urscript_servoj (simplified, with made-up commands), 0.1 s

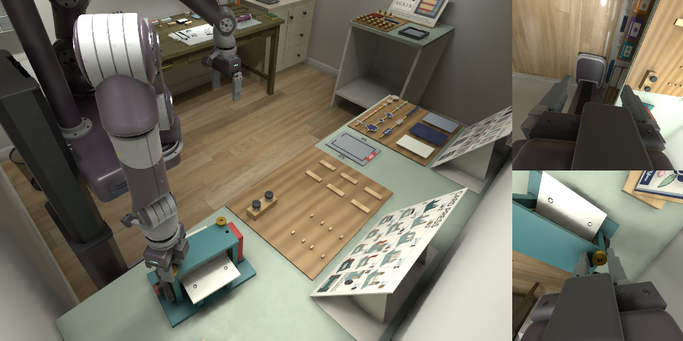R joints 120 17 40 122 -32 0 -30, -58 -395 1009, 0 -1 -100, -85 -53 0, 35. L joints -33 13 43 73 0 52 33, 412 -42 1148, 0 0 -100, 0 -100 0, 94. Torso joints 873. Base. Camera -198 -769 1679, 53 49 -69, 71 -70 5
right: servoj([2.0980, 0.2999, 0.7047, 2.1359, -0.5553, -0.0068, -0.5309])
right: rq_move(159)
left: servoj([-0.5773, 0.2281, 0.7419, 1.2708, -0.0004, 0.9016, 0.5776])
left: rq_move(0)
set_torso([0.873])
set_base([0.000, 0.000, 0.0000])

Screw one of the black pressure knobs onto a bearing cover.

right: servoj([2.0418, 0.3035, 0.5258, 2.3097, -0.5611, -0.0109, -0.5187])
left: servoj([-0.5756, 0.2292, 0.7416, 1.2699, 0.0004, 0.9019, 0.5754])
set_base([0.000, 0.000, -0.0001])
